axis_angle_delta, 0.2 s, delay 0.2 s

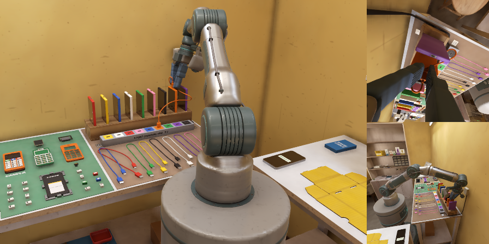R 704 65 172, -20 29 -94, -88 -47 4, 10. Base. Camera -764 213 622, 91 -11 -39, -11 -99 3

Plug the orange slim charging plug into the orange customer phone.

position: -0.1 0.0 0.1; rotation: -0.96 0.04 -0.27 0.1; gripper: 2.4
base: 0.0 0.0 0.0
